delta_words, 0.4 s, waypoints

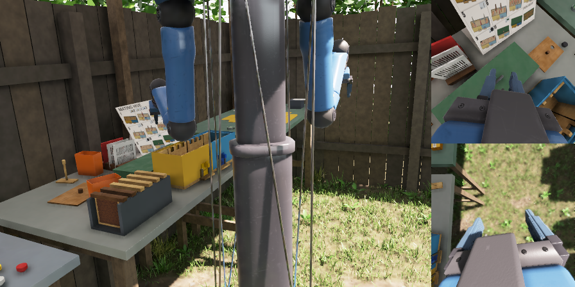R 514 201 1529, 14 85 51, 97 0 -26, 94. L -270 285 1591, -14 73 67, 98 0 20, 32. Base. Camera 505, -1 25 97, 100 6 0

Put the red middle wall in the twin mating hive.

R near 1 tipaway 0 L right 1 up 1 B540532500
